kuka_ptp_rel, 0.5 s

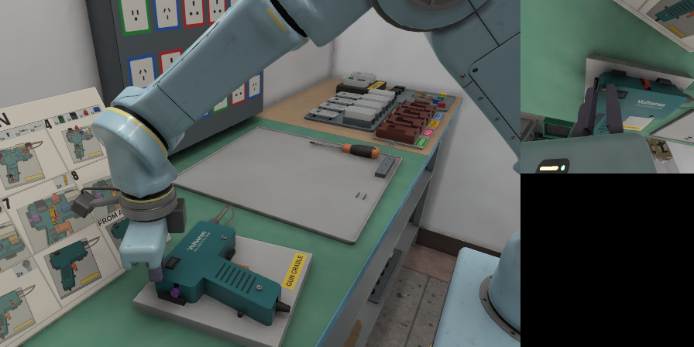R joints -48 43 -25 92 7 59 141, 533 294 65, 0 0 -100, 61 -80 0, 15. Torso joints 411. Base. Camera 199 555 414, 48 -75 -46, -84 -55 1

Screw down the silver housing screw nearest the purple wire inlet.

PTP_REL {A1 0.20, A2 -1.29, A3 -0.40, A4 0.37, A5 -0.82, A6 1.03, A7 -0.60}
GRIP(14.7)
